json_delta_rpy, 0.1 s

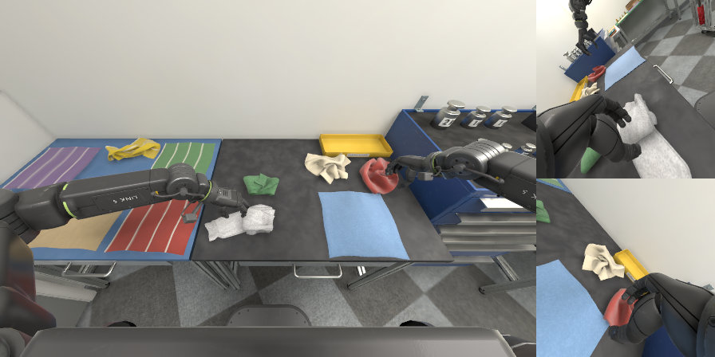R 496 -409 953, 0 0 -100, 98 18 0, 44, tips 13 11 104, 18 67 105, 3 68 105, -11 68 102, -23 70 92. L 403 104 892, 0 0 -100, -20 98 0, 35, tips 13 -15 105, 20 -64 106, 5 -63 106, -9 -34 56, -18 -33 50. Base. Head 0 50. Camera 130 -1 1396, 64 0 -77, 0 -100 0

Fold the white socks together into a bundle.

{"right": {"position": {"x": -0.1, "y": 0.4, "z": 0.2}}, "left": {"position": {"x": -0.9, "y": 11.2, "z": -3.0}, "rotation": {"roll": -0.1, "pitch": 0.0, "yaw": 0.7}}}
